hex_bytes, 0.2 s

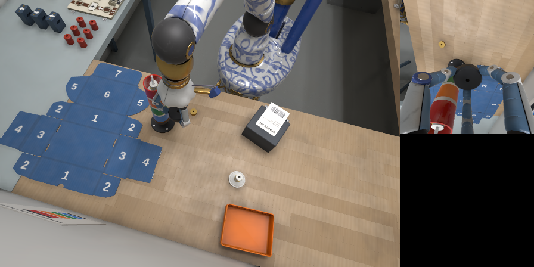R -35 524 293, -1 100 1, -58 0 -81, 50, tips 0 -32 146, 29 17 146, -29 16 146. Base. Camera 718, 5 92 39, 100 -5 0

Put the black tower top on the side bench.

8A880BA3E7F281077AC0C800800800800800800800800800800800800
